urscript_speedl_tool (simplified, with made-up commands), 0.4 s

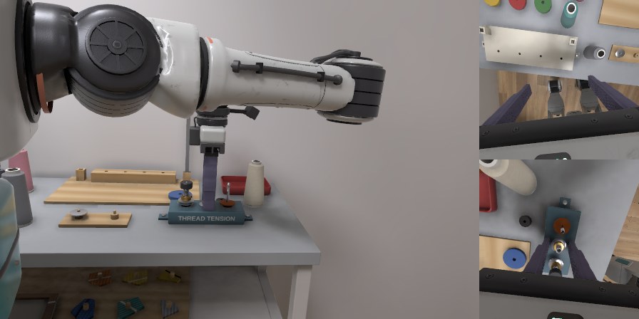R -51 273 724, 0 100 0, 12 0 -99, 43. L -520 109 557, 0 100 0, 93 0 38, 128. Base. Camera 316, 2 24 97, 100 -6 0

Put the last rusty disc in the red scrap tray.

right: speedl(in_tool([0.079, 0.000, -0.008, 0.00, 0.00, 0.00]), a=5)
right: rq_move(170)
left: speedl(in_tool([0.000, 0.000, 0.000, 0.00, 0.00, 0.00]), a=5)
left: rq_move(0)
set_base([0.000, 0.000, 0.000])
